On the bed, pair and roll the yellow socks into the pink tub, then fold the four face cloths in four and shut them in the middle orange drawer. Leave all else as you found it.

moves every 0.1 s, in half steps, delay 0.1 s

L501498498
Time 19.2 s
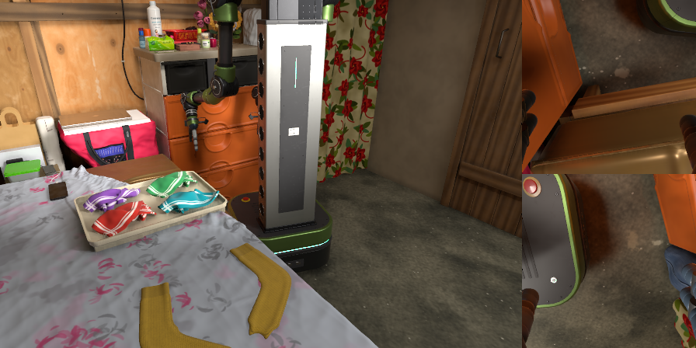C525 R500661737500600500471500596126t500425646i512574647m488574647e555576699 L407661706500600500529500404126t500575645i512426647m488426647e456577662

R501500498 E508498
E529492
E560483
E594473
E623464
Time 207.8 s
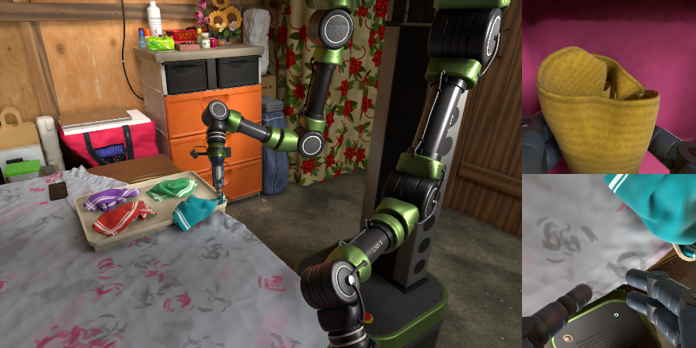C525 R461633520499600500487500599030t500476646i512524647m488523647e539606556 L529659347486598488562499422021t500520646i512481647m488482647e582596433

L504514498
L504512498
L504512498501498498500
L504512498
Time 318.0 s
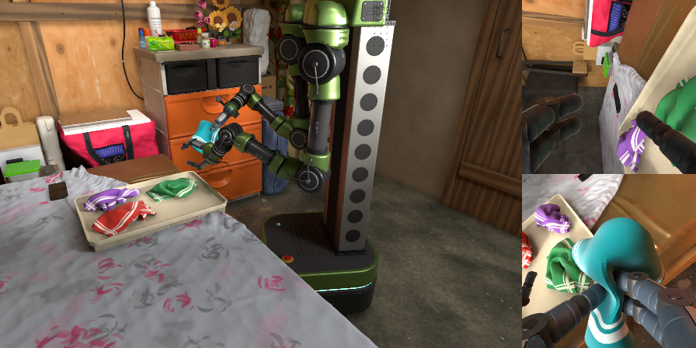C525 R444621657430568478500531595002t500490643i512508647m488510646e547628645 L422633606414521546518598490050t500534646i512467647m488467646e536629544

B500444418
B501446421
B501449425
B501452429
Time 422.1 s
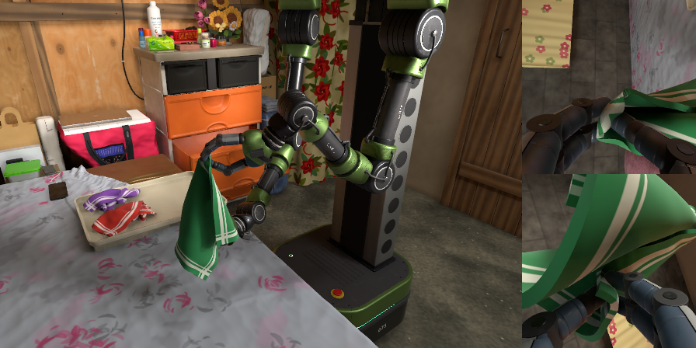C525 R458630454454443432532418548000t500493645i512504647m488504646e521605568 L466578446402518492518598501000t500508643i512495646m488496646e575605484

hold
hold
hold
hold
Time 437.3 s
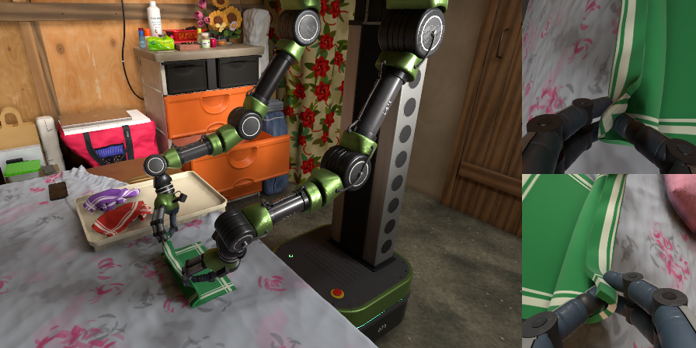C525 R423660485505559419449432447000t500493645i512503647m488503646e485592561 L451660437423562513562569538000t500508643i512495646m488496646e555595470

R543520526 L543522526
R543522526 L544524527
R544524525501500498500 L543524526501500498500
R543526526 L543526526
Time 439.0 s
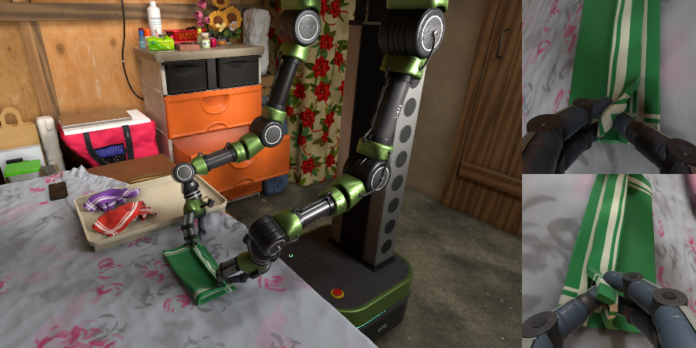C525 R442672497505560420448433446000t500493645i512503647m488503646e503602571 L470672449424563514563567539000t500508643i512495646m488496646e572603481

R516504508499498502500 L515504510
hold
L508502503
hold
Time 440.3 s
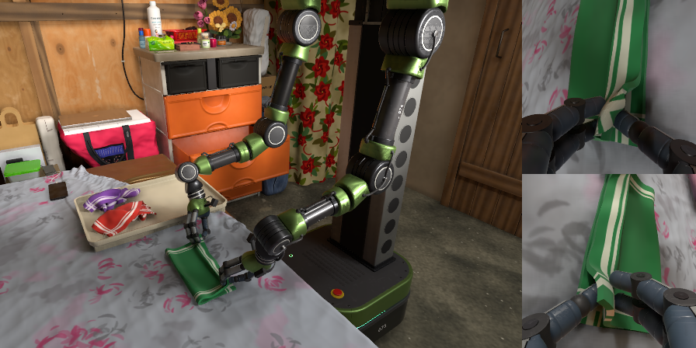C525 R445672499505561421449433446014t500484645i512514646m488515646e506603573 L473672451424563514563566541014t500516645i512485646m488485646e575604482

R510496528i500502500m500502500 L528496497t500501500i500498500m500498500
R512496539t500501500i500499500m500499500 L542496495i500501500m500501500
R511490548 L553492492
R508478553 L560480490
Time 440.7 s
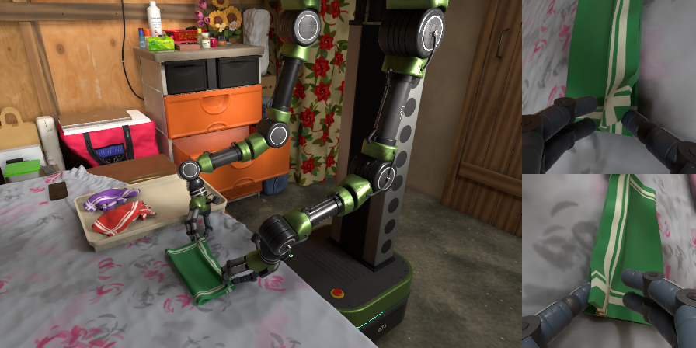C525 R446671504505561421448434446022t500480646i512519647m488519647e510604576 L478671450424563514563566541022t500520645i512481646m488481646e579605484

R504464551m500499500 L560466490
R502454540501506498500 L552456487497500501500
R500452524501514496500 L543452483
R498458511502524494500 L529456481496498502500
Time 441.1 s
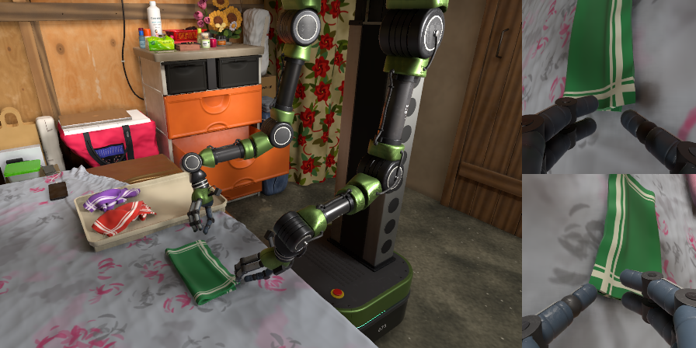C525 R446666511504561421447434447021t500480645i512518646m488518647e514605579 L487666448424563514563567540021t500520645i512482647m488482647e585606488

R496468499503534492500 L522462478495496504500
R493474493504540491500 L517468482493496503500
R492478490504542491500 L515470481493494503500
R491476489503544488500 L512470482493494503500
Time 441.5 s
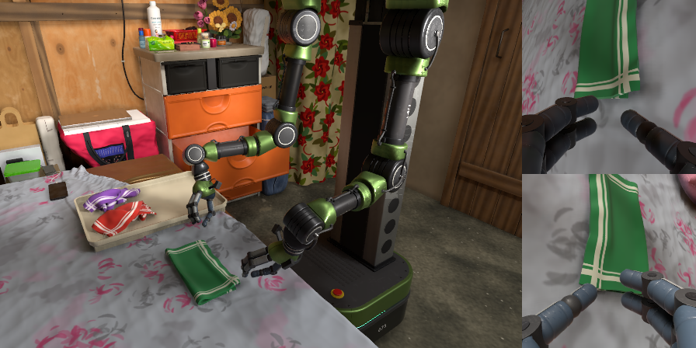C525 R445661511492563422435437456021t500480645i512518646m488518647e518606580 L491660445423563511561569539021t500520645i512482647m488482647e587607490

R491476489503542488500 L513470480493494503500
R492476490503542485500 L515470481492496504500
R492476490503542485500 L515468481492496504500
R492476490503542485500 L515468481492496504500
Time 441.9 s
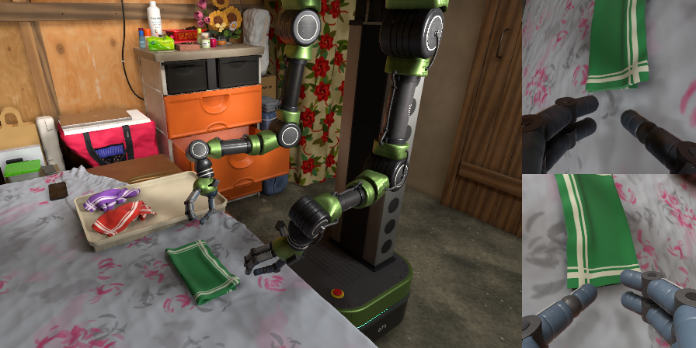C525 R443657510479565427422444472021t500480645i512518646m488518647e520606581 L493656442422562506559571538021t500520645i512482647m488482647e589607491

R492476490502542482500 L513468480493494503500
R491476489502540482500 L513468480493494503500
R491476489502540479500 L513470480493494503500
R489474491502540479500 L515468481493494503500
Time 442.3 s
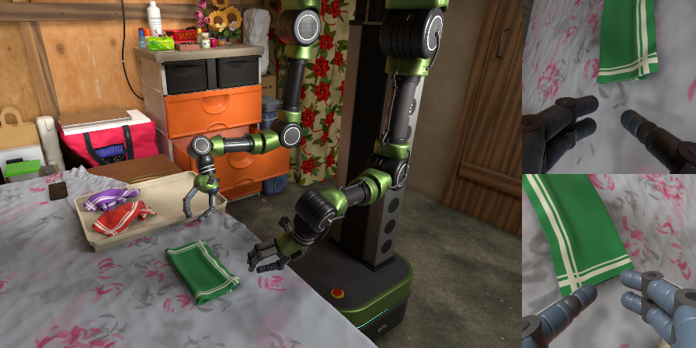C525 R441654508469569435413452490021t500480645i512518646m488518647e521606581 L495650438420560501556574537021t500520645i512482647m488482647e591607492

R489474491502540479500 L515470481493494503500
R491474489502540479500 L515468481493496503500
R491476489503538478500 L513468480492496504500
R491476489501538477500 L513468480492496504500
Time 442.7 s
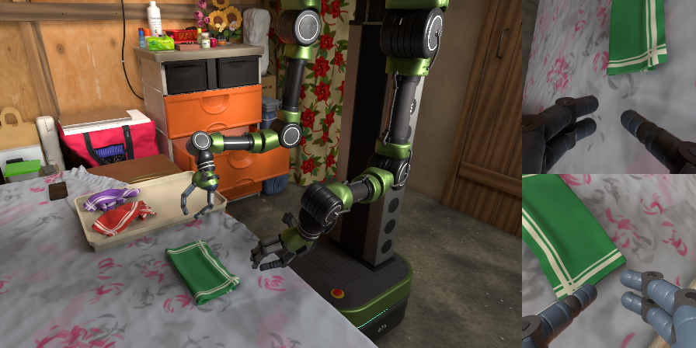C525 R439650506464574444408462510021t500480645i512518646m488518647e519606580 L497646435420559497554576536021t500520645i512482647m488482647e592607493

R491476492502538475500 L513470480492494504500
R491476492502538475500 L515470481493494503500
R489474491502536475500 L515470481493494503500
R491476489501536474500 L515470481493496503500
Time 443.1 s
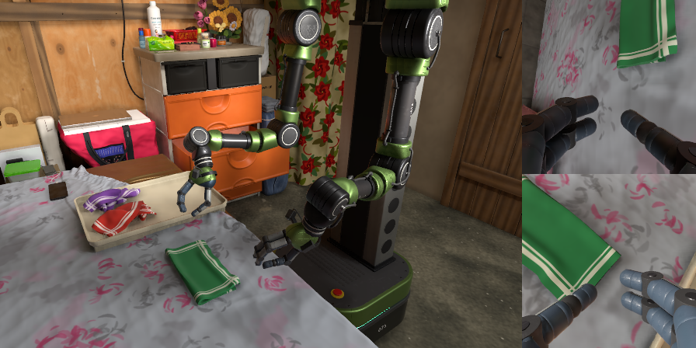C525 R438647505463580453408475529021t500480645i512518646m488518647e517606578 L499641432419557492552578534021t500520645i512482647m488482647e592607494

R489476491502536472500 L515470481493496503500
R489476491502536472500 L514470483493496503500
R489476491502534472500 L512470482493494503500
R489478491502534472500 L512472482493494503500
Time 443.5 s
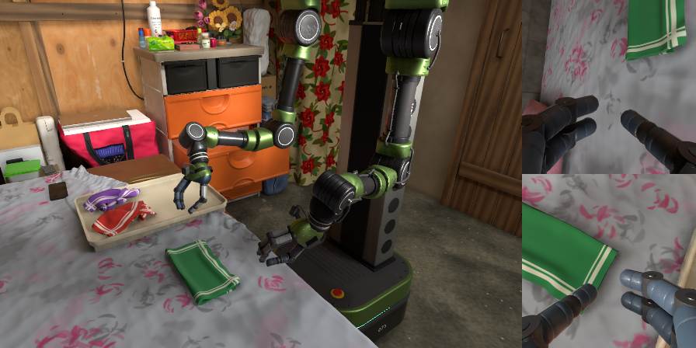C525 R436643503467586461413488547021t500480645i512518646m488518647e513605576 L502636429418556488550580533021t500520645i512482647m488482647e593607495

R489478491503534471500 L512472482493494503500
R488478492503534471500 L514472483493496503500
R488476492504532469500 L513472485493496503500
R488478492504532469500 L511472483493496503500
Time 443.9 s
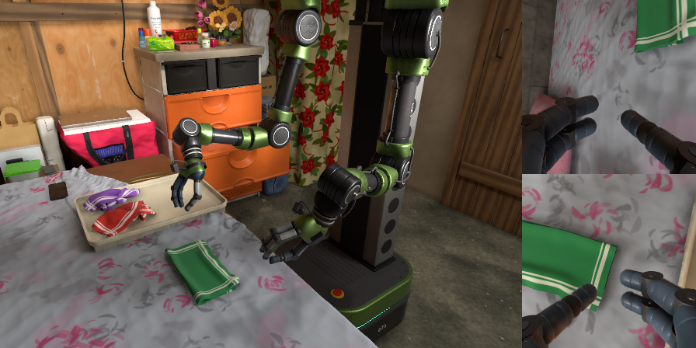C525 R434640502475592468422501563021t500480645i512518646m488518647e508603573 L504632426418554484548582531021t500520645i512482647m488482647e593607495

R488478492504530469500 L511474483493496503500
R490480493504528469500 L511474483495496504500
R490482493503526471500 L512476486495496504500
R493484493502522475500 L509480489496496502500
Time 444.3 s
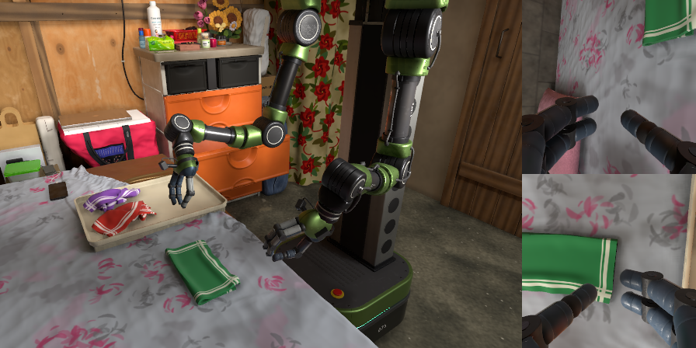C525 R433637501487596474435511575021t500480645i512518646m488518647e502601570 L505627423417552480546584530021t500520645i512482647m488482647e593607495

R493488496503518481500 L508484491
R497490498501512488500 L506490494497498501500
hold
hold
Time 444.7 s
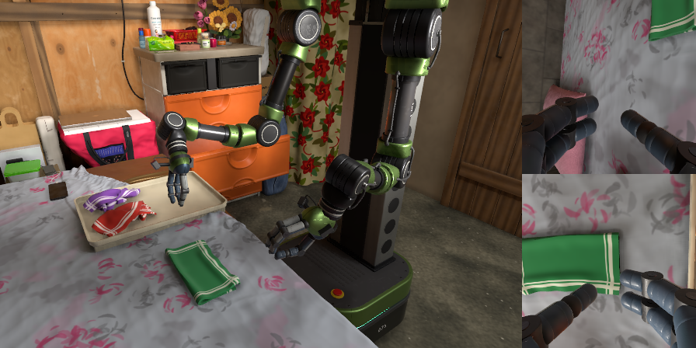C525 R432635500495597477444517581021t500480645i512518646m488518647e499600569 L506625421417552478545584529021t500520645i512482647m488482647e593607495

hold
hold
R502504501 L500502500
R502516501e498514499 L500514500e498516499
R502532501e498532499 L500532500e498534499
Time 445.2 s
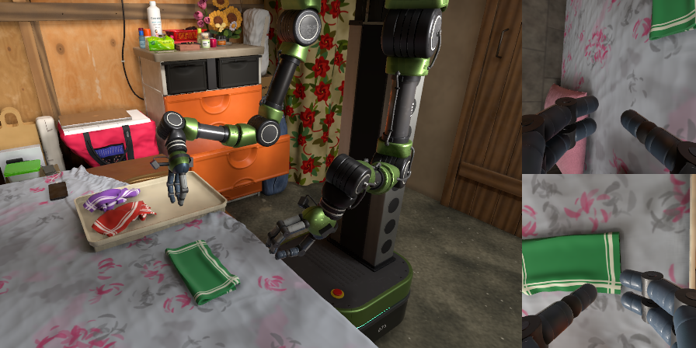C525 R432635500495597476445517582021t500480645i512518646m488518647e499600569 L506625421417552478545585529021t500520645i512482647m488482647e593607495

R502550501e498548499 L502550501e500548500
R500562500e500554500 L502562501e502554501
R500562500e500554500 L502562501e502556501
R502560501e498556499 L502560501e500556500
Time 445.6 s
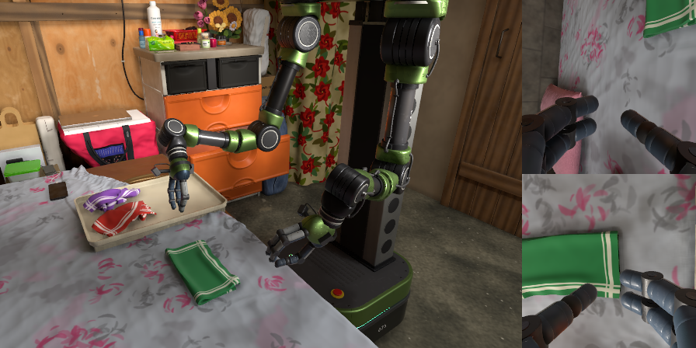C525 R432643500495597476445517582021t500480645i512518646m488518647e499608569 L506634421417552478545585529021t500520645i512482647m488482647e594615496

R502556501e498556499 L502556501e500556500
R502554501e498556499 L502554501e498556499
R502552501e498554499 L500552500e498556499
R502542501e497554498 L499542502e496556495
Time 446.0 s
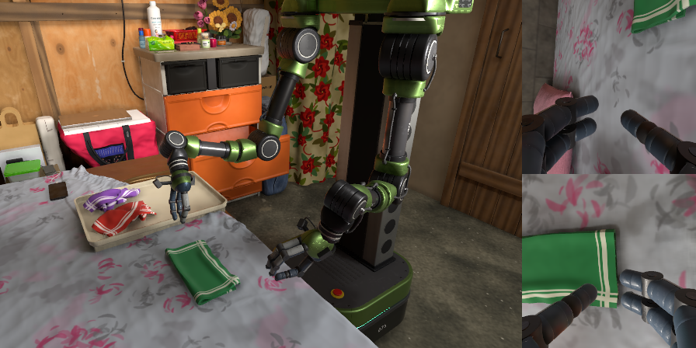C525 R432653500495597476445517582021t500480645i512518646m488518647e499617569 L507643421417551478545585529021t500520645i512482647m488482647e594624496

R502526501e497540498 L499526502e496540495
hold
hold
L502500501
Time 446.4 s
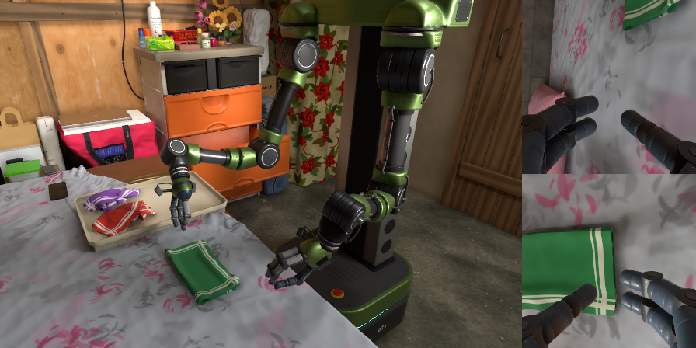C525 R432657500495597476445517582021t500480645i512518646m488518647e499622569 L506647421417551478545585529021t500520645i512482647m488482647e593629495

hold
hold
R502506497503500499500t500493500i500507500m500508500
R504512493507500497500t500487500i500513500m500513500
R508522488511500495500t500488500i500512500
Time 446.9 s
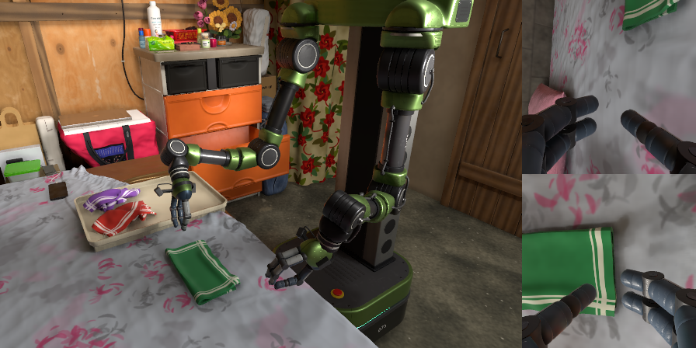C525 R432658500495597478445516582031t500475646i512523647m488523647e499622568 L506648421417551478545585529021t500520645i512482647m488482647e593629495

R513528485513500495500
R514534483516502494500
R515538481517502492500
R516540480517502492500
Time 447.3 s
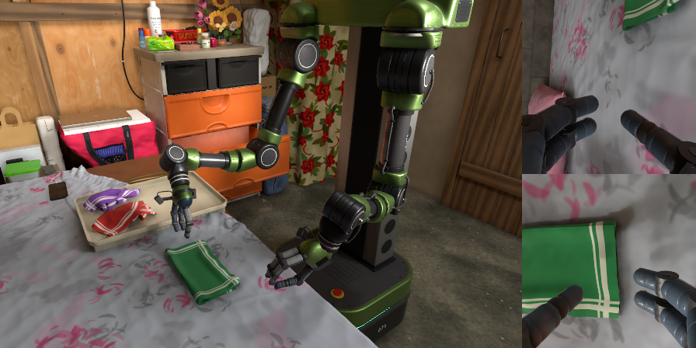C525 R434663497499599486446511583046t500468646i512531647m488531647e498621565 L506648421417552478545585529021t500520645i512482647m488482647e593629495

R515538481517500492500
R513532485515500496500
R509524487511500498500
R507522493507500497500
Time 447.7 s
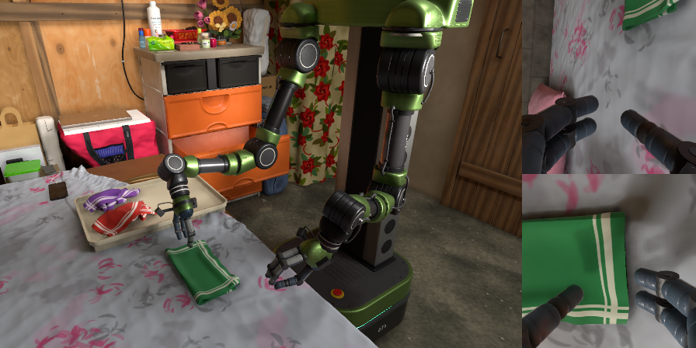C525 R436669495502600495446506584046t500468646i512531647m488531647e496620562 L506648421417552478545585529021t500520645i512482647m488482647e593629495

R504520498
R502520501
R500520500
R500522500
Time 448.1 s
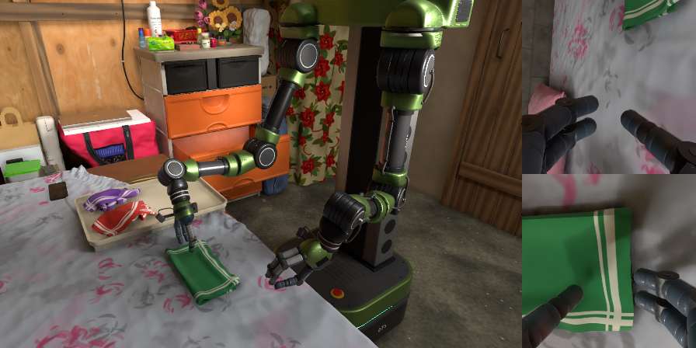C525 R437673494503600496446505584046t500468646i512531647m488531647e496619561 L506648421417551478545585529021t500520645i512482647m488482647e593629495

R500520500
R502514501
hold
R502504501
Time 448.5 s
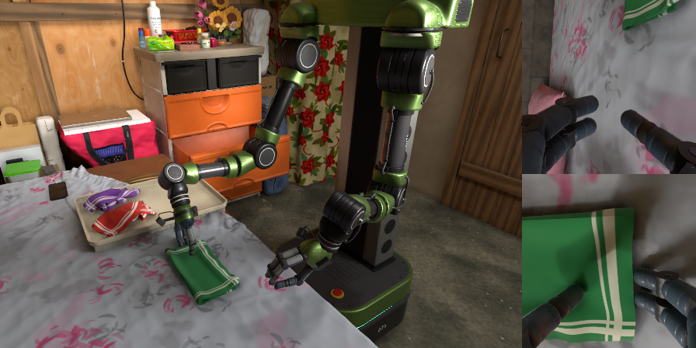C525 R437675494503600496446505584046t500468645i512531647m488531647e496619561 L506648421417551478545585529021t500520645i512482647m488482647e593629495

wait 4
R502504501
R502506501
hold
hold
hold
R502506501
hold
hold
Rt500504500i500495500m500495499
R503504499499500502500m500495500
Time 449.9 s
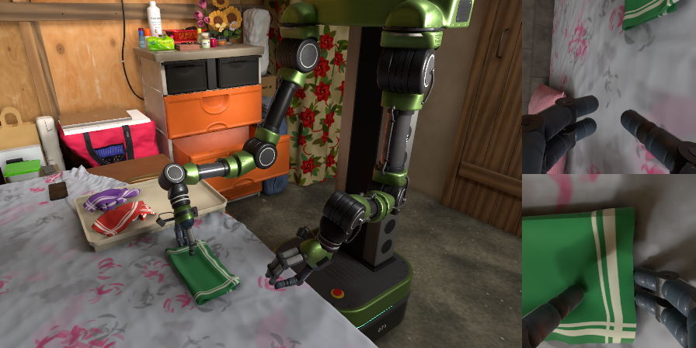C525 R437676494503600495446506584046t500468645i512531647m488531647e496619561 L506648421417551478545585529021t500520645i512482647m488482647e593629495

R504506498497500501500m500495500
R504506498496500499500t500504500i500495500m500496500
R504504498495500497500t500504500i500495500m500495500
R504506498t500504500i500495500m500495500
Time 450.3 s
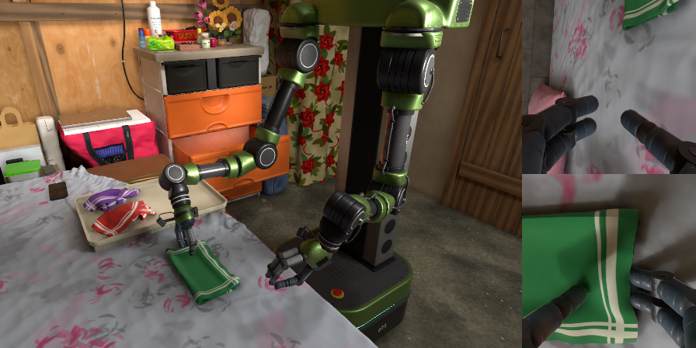C525 R437676493504600493446508584038t500471645i512526647m488527646e496620562 L506648421417551478545585529021t500520645i512482647m488482647e593629495

R505506496495502497500t500504500i500495500
R505506496495502497500t500504500i500495500m500495500
R505506496495500497500t500504500i500495500
R505506496495500497500t500504500i500495500m500496500
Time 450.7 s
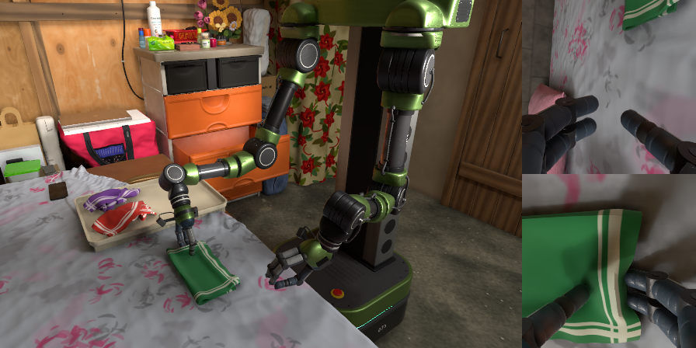C525 R437676493505599491447511584030t500475645i512521646m488522646e496620562 L506648421417551478545585529021t500520645i512482647m488482647e593629495

R505506496495500497500t500504500i500495500m500496500
R505506496495500497500t500504500i500496500m500496500
R505506496495500497500t500504500i500496500
R505506496495500497500t500504500i500496500m500496500
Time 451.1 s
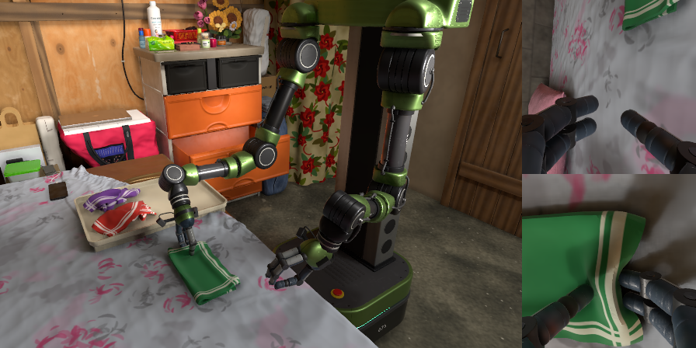C525 R438676492507599488447514584021t500478645i512516646m488518646e496620562 L506648421417551478545585529021t500520645i512482647m488482647e593629495

R505506496495500497500t500504501i500496501m500497501
R505506496493500496500t500504500i500496500m500497501
R505506496t500505500i500496500m500497501
R506508494495500497500t500506500i500495500m500496500
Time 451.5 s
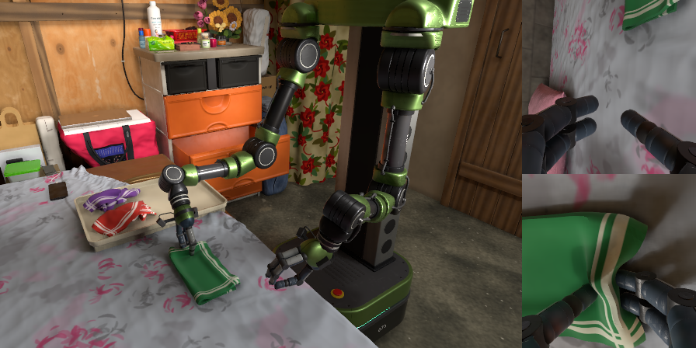C525 R438676491509598485447517583015t500482646i512513647m488515646e495619562 L506648421417551478545585529021t500520645i512482647m488482647e593629495

R506506494495500497500i500495500m500496500
Rt500501500i500494500m500495500
Ri500494499
R503506499i500493499m500495500
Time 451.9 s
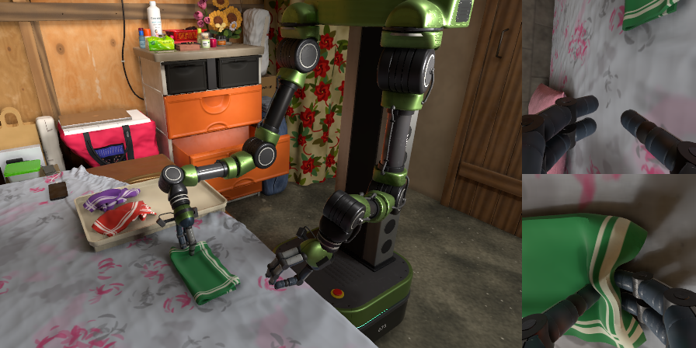C525 R439676490510598483448520583011t500483646i512511647m488513647e495619562 L506648421417551478545585529021t500520645i512482647m488482647e593629495

Ri500493499m500494500
hold
Ri500496499m500494500
Ri500498499m500493499
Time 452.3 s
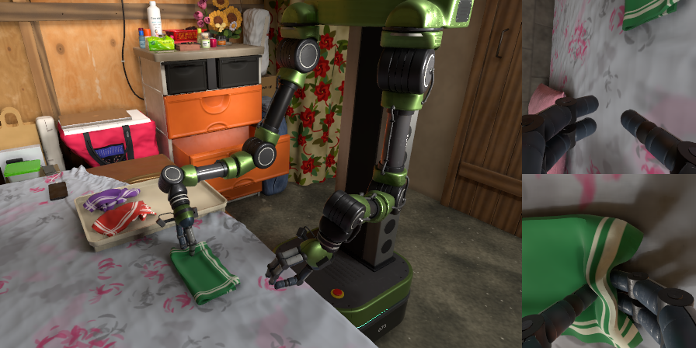C525 R439676490511598483448520583010t500481647i512508648m488510647e495619562 L506648421417551478545585529021t500520645i512482647m488482647e593629495

hold
Rt500508497i500494497m500495497
Rt500518492i500485494m500487494
Rt500528486i500478489m500480489
Rt500529484i500477487m500478488
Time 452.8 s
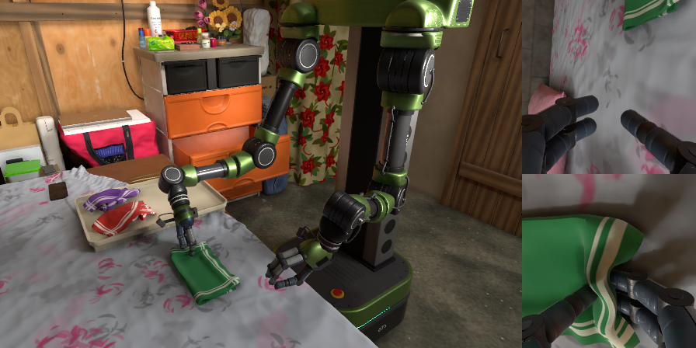C525 R439676490511598483448520583005t500484645i512506647m488507646e495619562 L506648421417551478545585529021t500520645i512482647m488482647e593629495

Rt500527486i500478488
hold
Rt500525487
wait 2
R503494499
R505486496497500501500
R507474493
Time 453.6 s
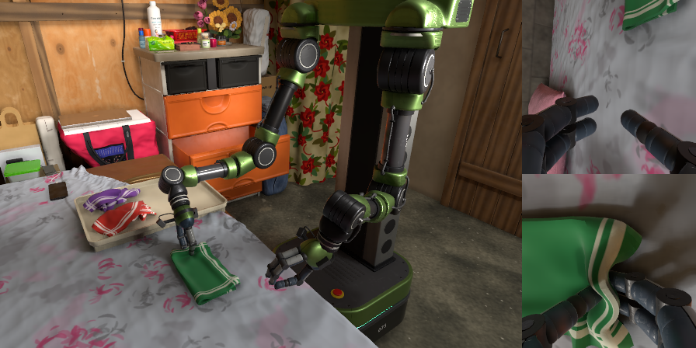C525 R439676490511598483448520583002t500486644i512505646m488506646e495620562 L506648421417551478545585529021t500520645i512482647m488482647e593629495

R511466488494500501500
R513458485494500501500
R515454481494500501500m500480490
R516452480496500502500
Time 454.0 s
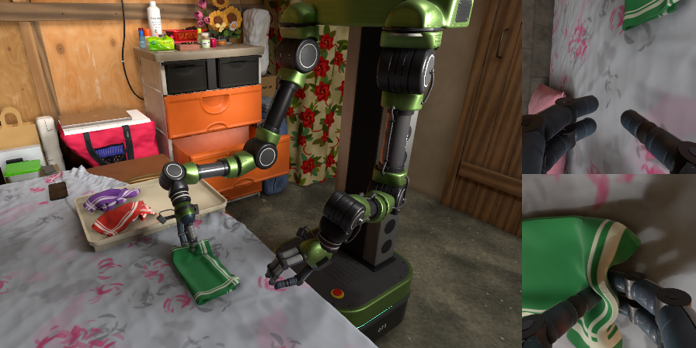C525 R440670488510597480448522582002t500486644i512505646m488506645e497620563 L506648421417551478545585529021t500520645i512482647m488482647e593629495

R517452475499500504500
R518454473503500507500
R520456470504500508500
R523460465503500509500
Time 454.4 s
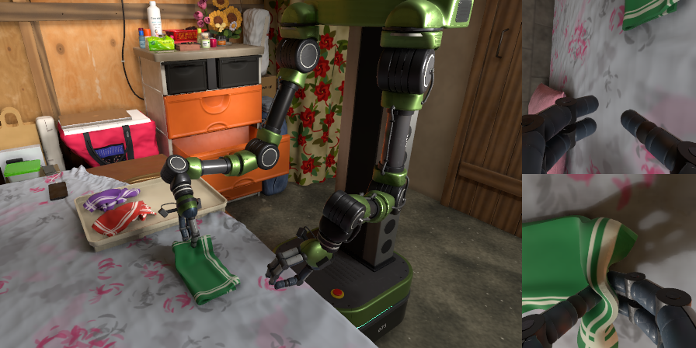C525 R443663484508598480447521582002t500486644i512505646m488506646e498620561 L506648421417551478545585529021t500520645i512482647m488482647e593629495

R525466463505500511500
R528472459508500513500
R527478456511500512500
R530482455513502513500
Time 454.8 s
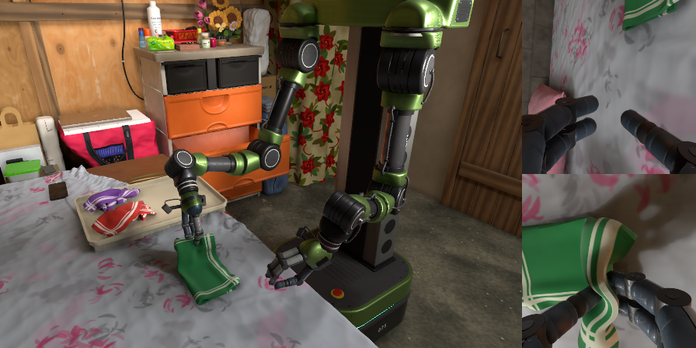C525 R447658478502599484446515583002t500486644i512505646m488506646e500620558 L506648421417551478545585529021t500520645i512482647m488482647e593629495

R529486457513502513500
R521490468
R512494482
hold
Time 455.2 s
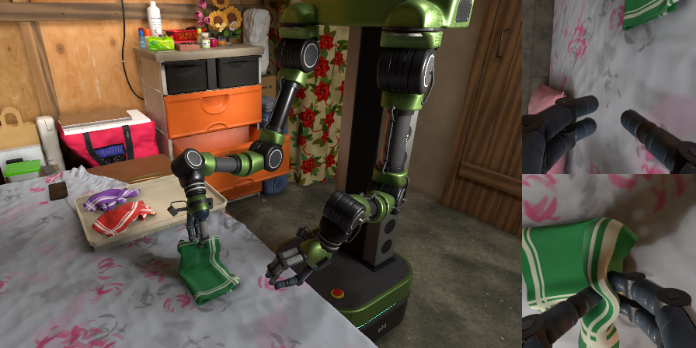C525 R451656472495599490446506584002t500486644i512505646m488506646e501619554 L506648421417551478545585529021t500520645i512482647m488482647e593629495

hold
hold
R509502487507500507500
R519506472513502513500
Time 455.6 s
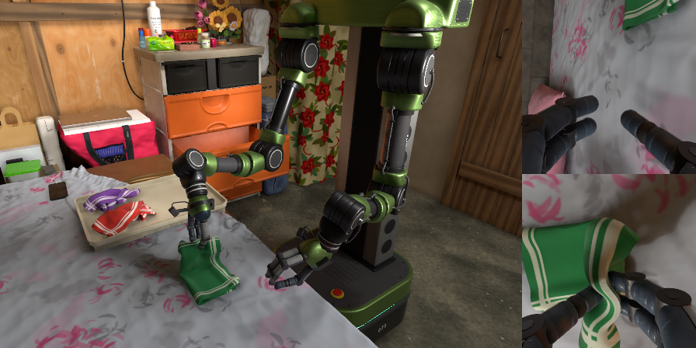C525 R451656471495599490446506584002t500486644i512505646m488506646e502619554 L506648421417551478545585529021t500520645i512482647m488482647e593629495

R527512460518502517500
R529518457519504518500
R528524459519504518500
R527530460521504519500
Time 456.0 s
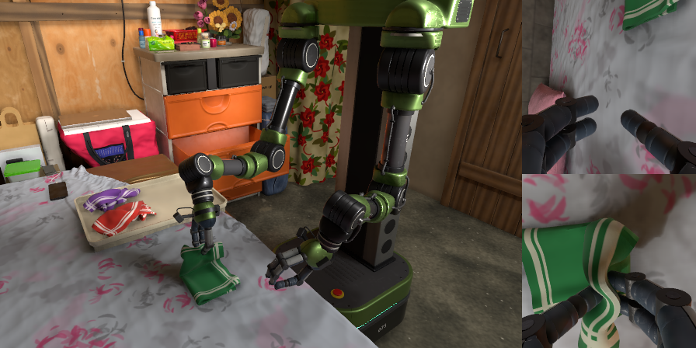C525 R455658466486599500447493585002t500487644i512505646m488506646e504617548 L506648421417551478545585529021t500520645i512482647m488482647e593629495

R526532462522502517500
R526534465520502516500
R522534467520502513500
R521534473518504512500m500479489
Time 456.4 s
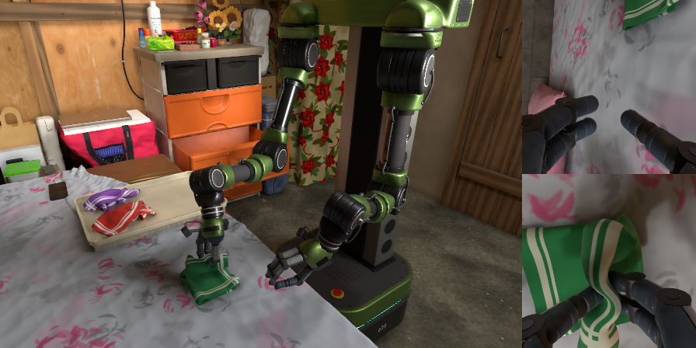C525 R459664460477597512450478584002t500487643i512505647m488506646e506615541 L506648421417552478545585529021t500520645i512482647m488482647e593629495

R516528477517504511500
R514524483513502509500
hold
hold
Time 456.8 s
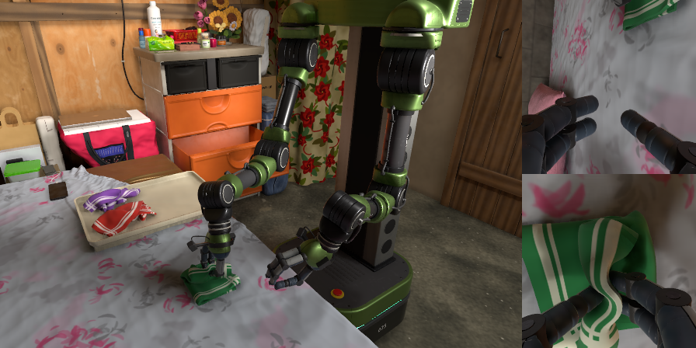C525 R461669456471593521453467582001t500487643i512505647m488507646e506612536 L506648421417551478545585529021t500520645i512482647m488482647e593629495

hold
hold
R502500497
R503500492
R505500489
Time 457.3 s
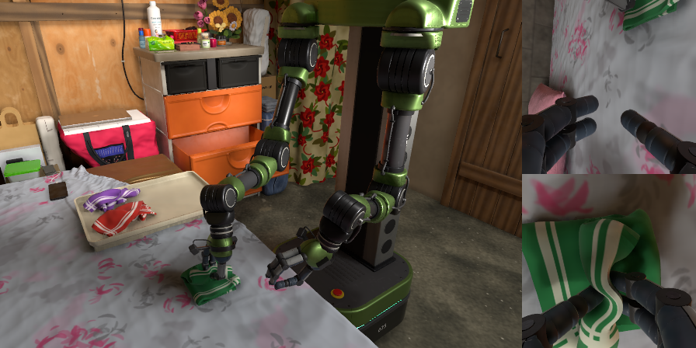C525 R461669455471593522453466582001t500487643i512505647m488507646e506611535 L506648421417551478545585529021t500520645i512482647m488482647e593629495

R506500487
hold
R503498495499500502500
hold
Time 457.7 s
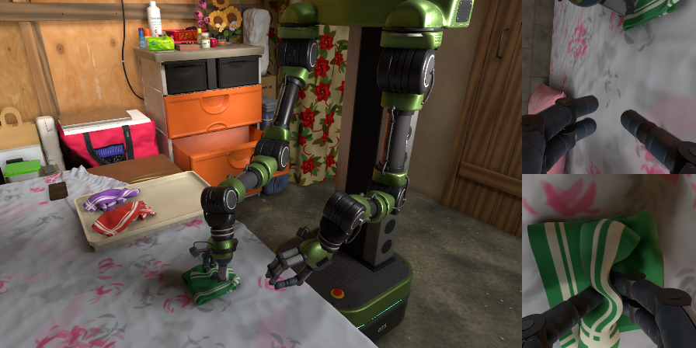C525 R462669453471593522453466582001t500487643i512505647m488507646e506610534 L506648421417551478545585529021t500520645i512482647m488482647e593629495

hold
hold
R502500497495500497500t500523488i500479488m500480489
R506500492490500493500t500513493i500490493m500491494
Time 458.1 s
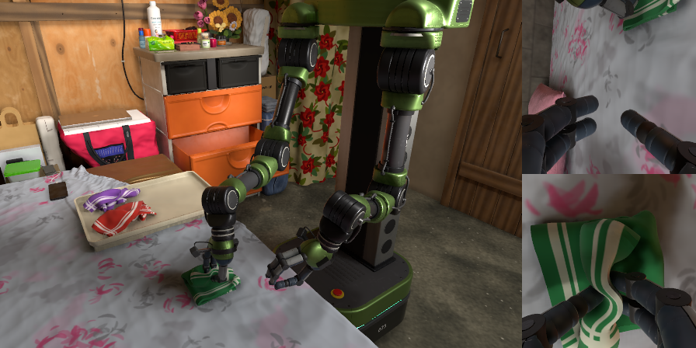C525 R462669453471593521454467582001t500487643i512505647m488507646e507611534 L506648421417551478545585529021t500520645i512482647m488482647e593629495

R508500488487500491500t500492501i500513500m500512500
R509500489485498490500t500478502i500525500m500526500
R508498491485498490500t500474502i500525500m500529500
R507498493485498490500t500479502i500525500
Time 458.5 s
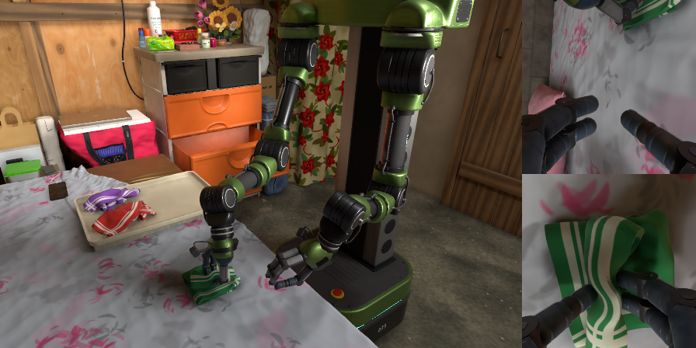C525 R464670451476596514451475584037t500471645i512524647m488526646e506612536 L506648421417551478545585529021t500520645i512482647m488482647e593629495

R506496492484498492500t500491501i500513500m500511500
R504496493482498490500t500498500i500506500m500503500
R504496493482498490500t500501500
R505496496483496489500m500499500
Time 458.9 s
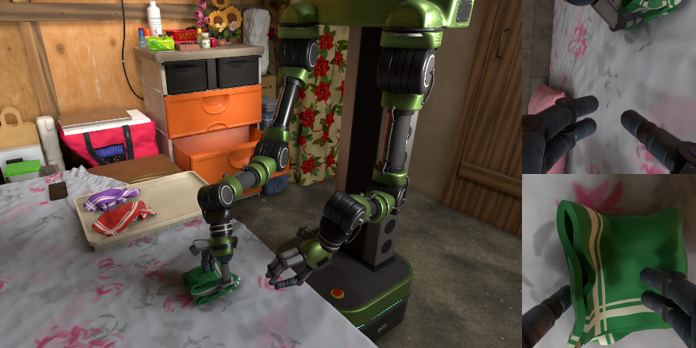C525 R465669449481598505450486585057t500462645i512536647m488537646e506613539 L506648421417551478545585529021t500520645i512482647m488482647e593629495

R503494495485496490500
R502494497485498490500
R502494497484498492500
R504492498484498492500
